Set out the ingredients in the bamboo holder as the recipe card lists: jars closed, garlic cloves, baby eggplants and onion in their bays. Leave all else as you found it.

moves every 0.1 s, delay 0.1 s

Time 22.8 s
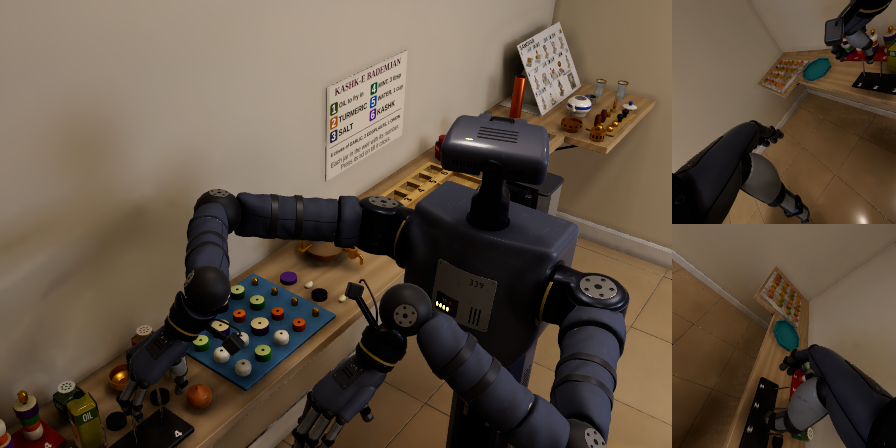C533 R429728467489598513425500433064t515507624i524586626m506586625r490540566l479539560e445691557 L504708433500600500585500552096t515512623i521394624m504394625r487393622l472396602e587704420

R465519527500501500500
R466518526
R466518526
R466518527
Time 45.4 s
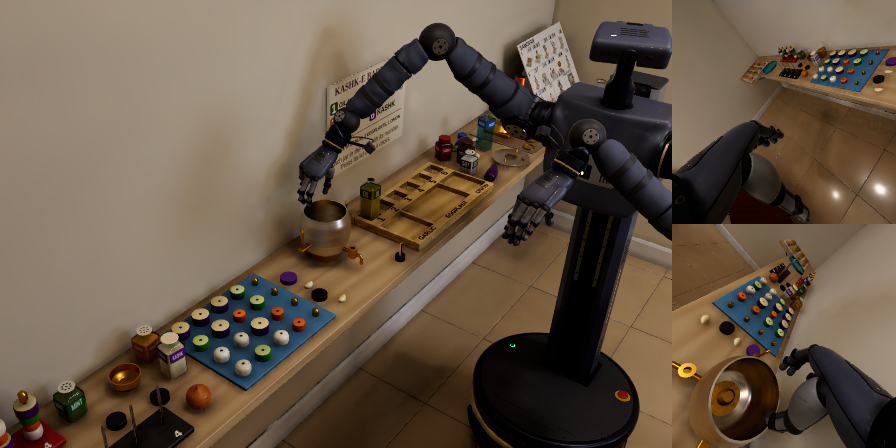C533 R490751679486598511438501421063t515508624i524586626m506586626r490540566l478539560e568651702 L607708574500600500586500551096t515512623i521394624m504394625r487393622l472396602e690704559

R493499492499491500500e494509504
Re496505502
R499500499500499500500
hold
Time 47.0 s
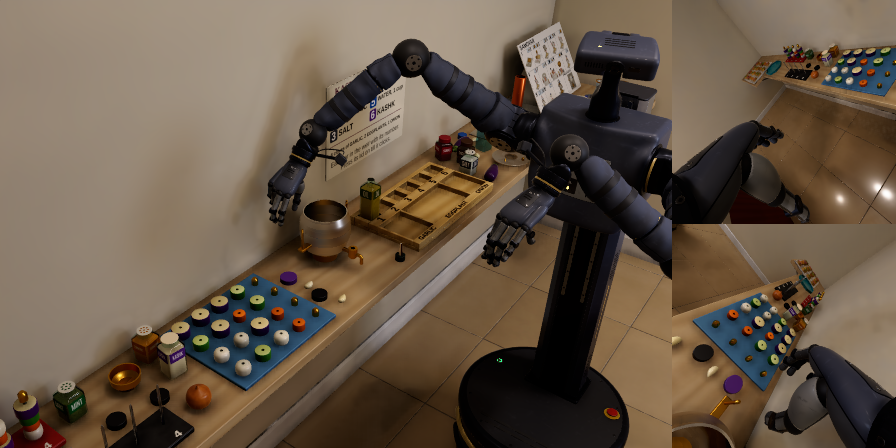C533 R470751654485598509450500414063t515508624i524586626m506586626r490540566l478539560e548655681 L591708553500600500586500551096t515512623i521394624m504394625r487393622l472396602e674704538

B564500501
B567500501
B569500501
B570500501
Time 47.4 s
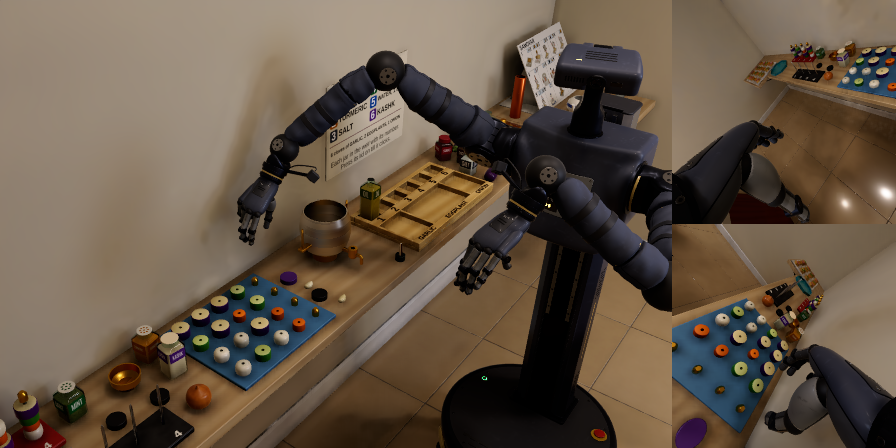C533 R453751630485598509450501413063t515508624i524586626m506586626r490540566l478539560e531655659 L574708530500600500586500551096t515512623i521394624m504394625r487393622l472396602e657704515

R500500500 B570500501
B569500501
B567500501
B564500501
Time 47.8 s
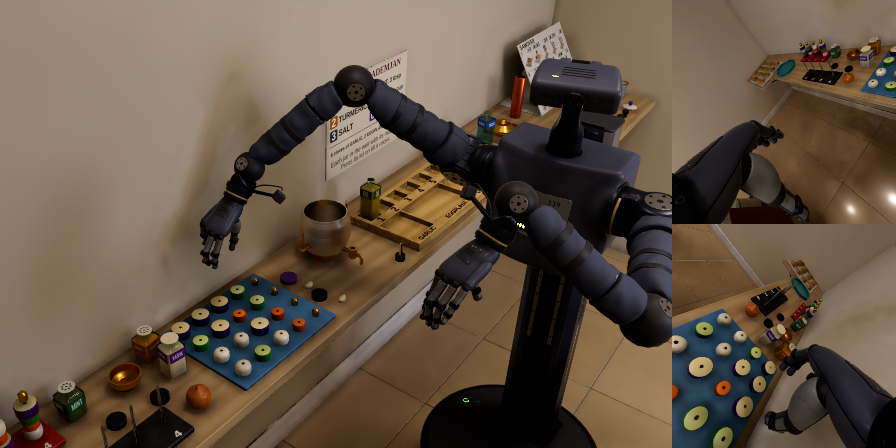C533 R434751605485598509450501413063t515508624i524586626m506586626r490540566l478539560e512655634 L555708505500600500586500551096t515512623i521394624m504394625r487393622l472396602e638704491

B561500501
B557500501
B552500501
B546500501
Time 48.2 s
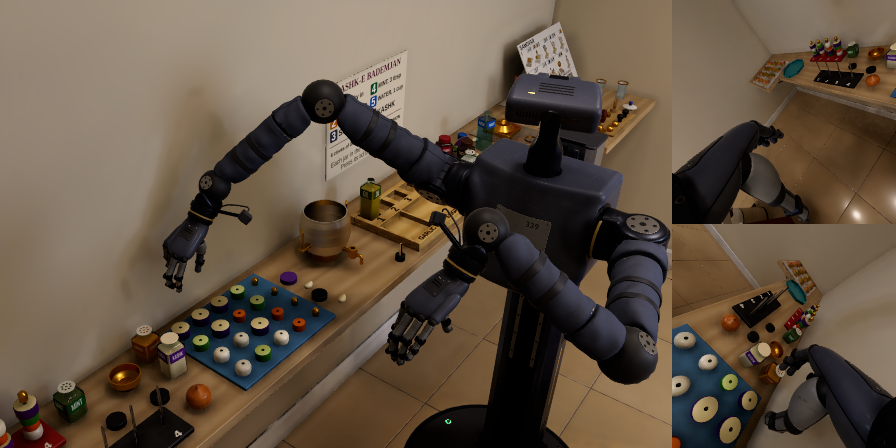C533 R417751583485598509450501413063t515508624i524586626m506586626r490540566l478539560e495655612 L539708483500600500586500552096t515512623i521394624m504394625r487393622l472396602e622704469

B540500500
B533500500
B526500500
B518500500
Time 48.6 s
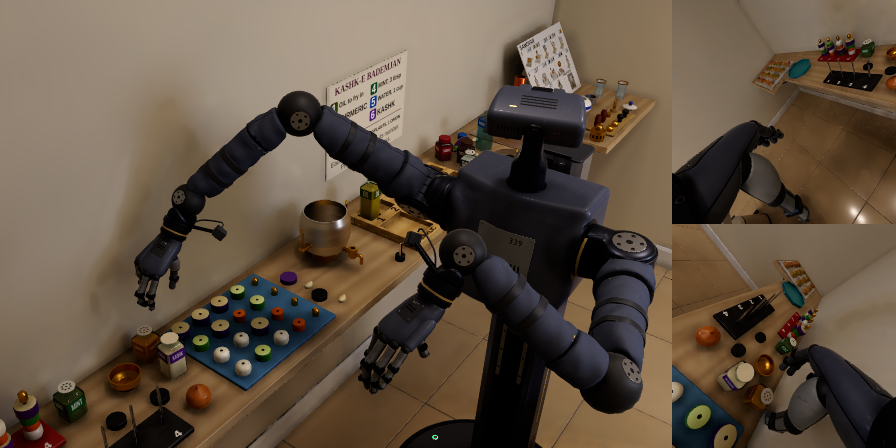C533 R406751568485598509451501413063t515508624i524586626m506586626r490540566l478539560e484655597 L528709468500600500586500552096t515512623i521394624m504394625r487393622l472396602e611704454

B510500500
hold
hold
hold
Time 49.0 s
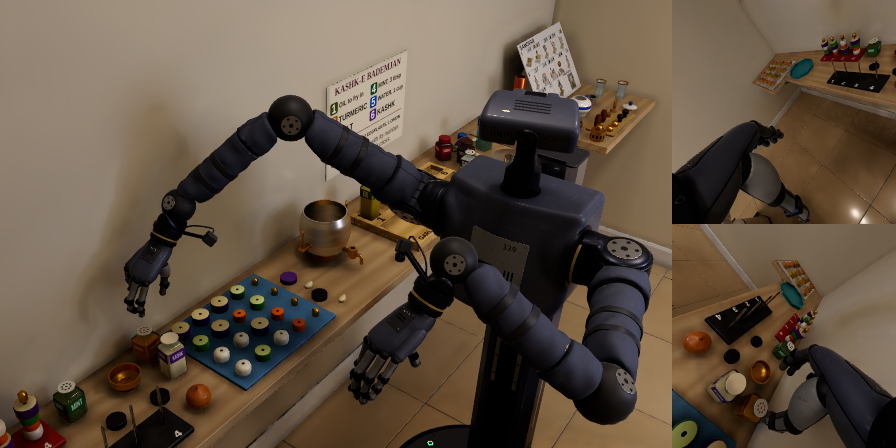C533 R403751564485598509451501413063t515508624i524586626m506586626r490540566l478539560e481655592 L525709463500600500586500552096t515512623i521394624m504394625r487393622l472396602e608704450

hold
hold
hold
hold
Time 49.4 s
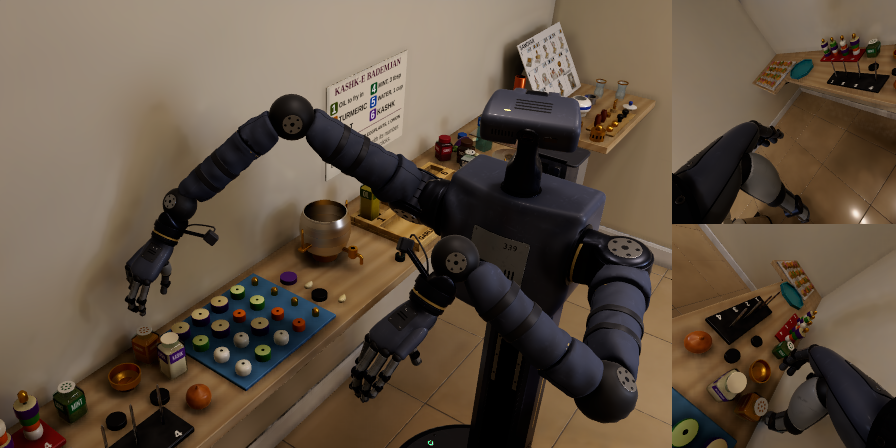C533 R403751564485598509451501413063t515508624i524586626m506586626r490540566l478539560e481655593 L525708464500600500586500552096t515512623i521394624m504394625r487393622l472396602e608704450

hold
R495511504
R489524508500499500500
R485533511
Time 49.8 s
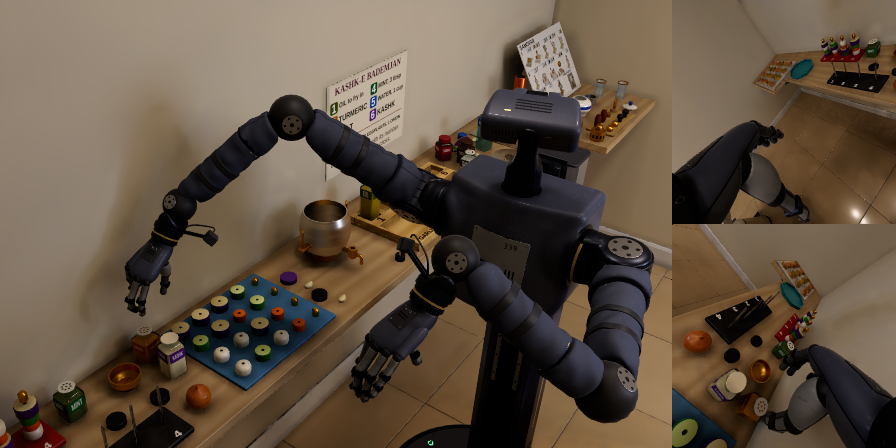C533 R403753565485598509451501413063t515508624i524586626m506586626r490540566l478539560e480656593 L525708464500600500586500552096t515512623i521394624m504394625r487393622l472396602e608704450

R483534512499499500500
R487526510
R492517507500499501500
R497508503
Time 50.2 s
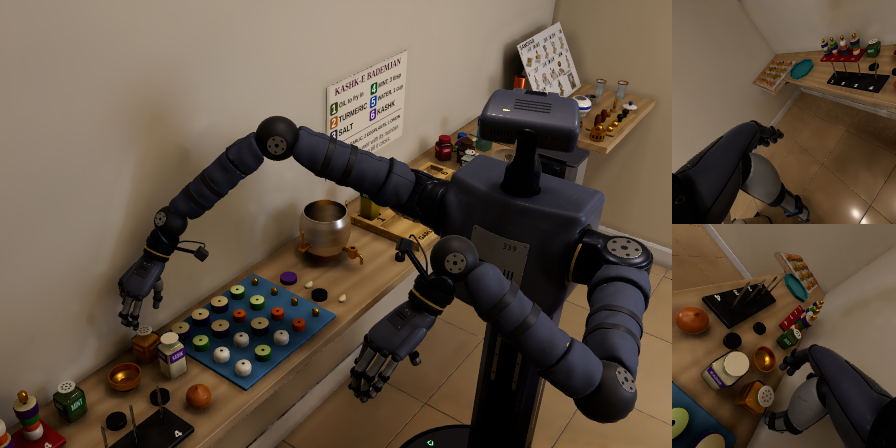C533 R396766569486599508452500412063t515508624i524586626m506586626r490540566l478539560e473669596 L525708464500600500586500552096t515512623i521394624m504394625r487393622l472396602e608704450

R499504501
hold
hold
R500500501
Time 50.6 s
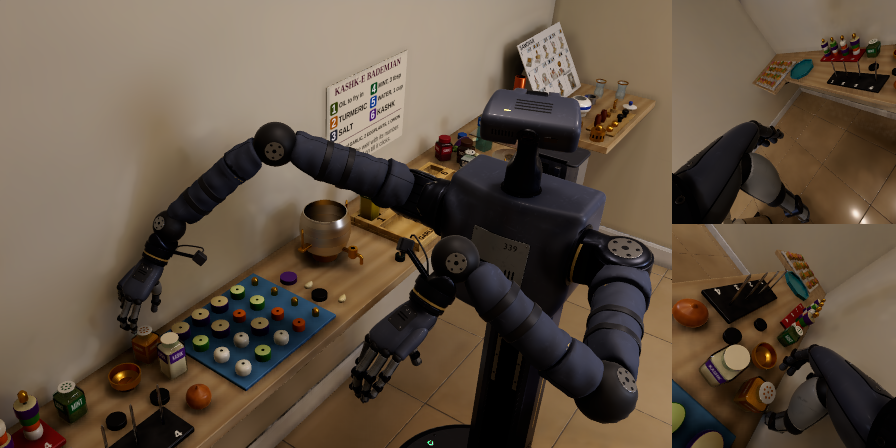C533 R395769570485598508453500412063t515508624i524586626m506586626r490540566l478539560e472672597 L525708464500600500586500552096t515512623i521394624m504394625r487393622l472396602e608704450

hold
hold
hold
R500510500500499500500
R500521500500498500500
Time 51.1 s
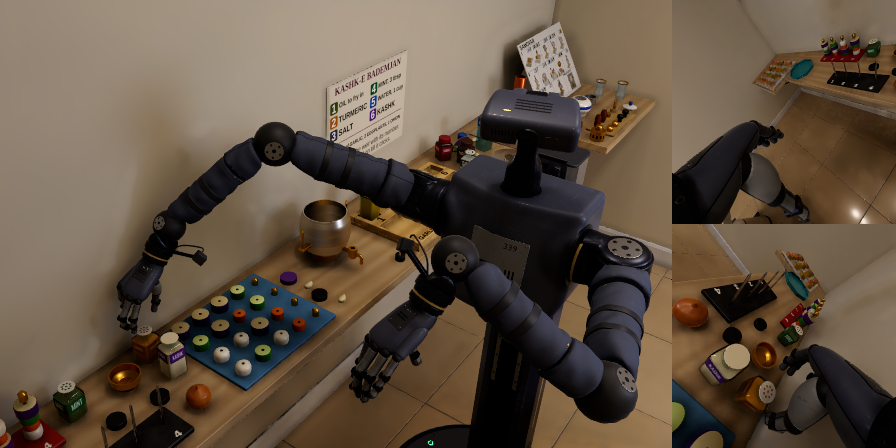C533 R395769570484598508453500412063t515508624i524586626m506586626r490540566l478539560e472672597 L525708464500600500586500552096t515512623i521394624m504394625r487393622l472396602e608704450

R500528501
R500529501
R500523500
R500514500
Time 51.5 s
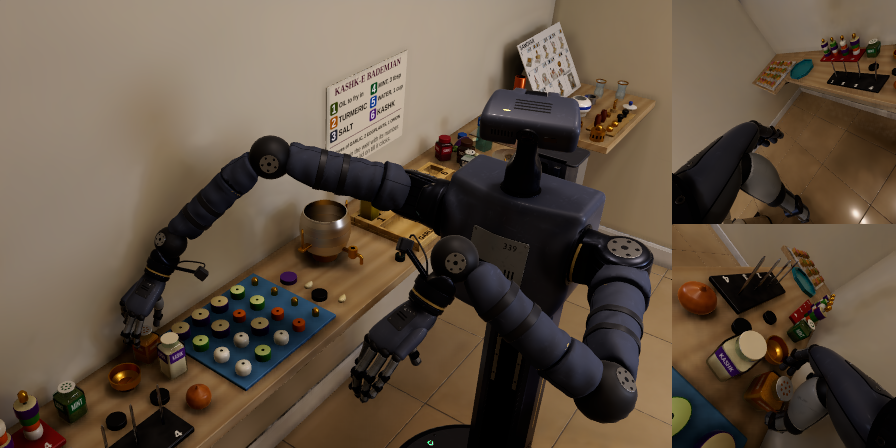C533 R395782571485598508454500411063t515508624i524586626m506586626r490540566l478539560e469680598 L525708464500600500586500552096t515512623i521394624m504394625r487393622l472396602e608704450

R501506500
hold
hold
R500500500t500504500i500497500m500496500
Rt500505500i500496500m500495500
